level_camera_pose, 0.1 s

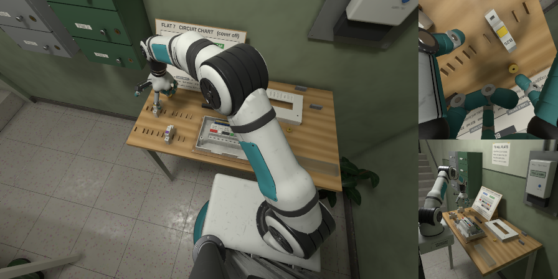R -207 645 539, -10 99 2, 23 0 97, 91, tips 0 -59 146, 111 -36 130, 30 41 147, -30 41 147, 20 7 93. Base. Camera 760, 0 90 44, 100 0 0
R448661385490599502523500597091t500500500i500500500m500500500r500500500l500500500 B500500500

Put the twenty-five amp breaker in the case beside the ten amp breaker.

R440663389490599503523500597091r499500500
